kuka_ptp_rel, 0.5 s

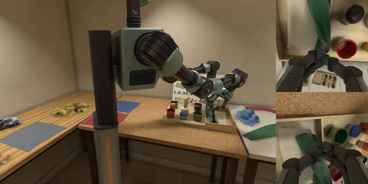R joints 50 -18 46 12 -111 -125, 561 9 121, -32 31 -90, -73 52 44, 0, tips 0 -5 144, 12 7 145, -12 5 146. L joints 51 -8 54 -6 -104 -31, 650 167 130, 0 2 -100, -81 59 1, 0, tips 0 9 145, 12 -1 147, -12 -2 146. Torso joints 745. Base. Camera -147 -764 510, 26 93 -28, 96 -28 -2

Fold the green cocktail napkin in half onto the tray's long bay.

R: PTP_REL {A1 -0.46, A2 0.23, A3 -0.72, A4 -2.69, A5 3.19, A6 -1.64}
L: PTP_REL {A1 0.16, A2 -0.45, A3 -3.20, A4 -0.01, A5 5.17, A6 0.74}
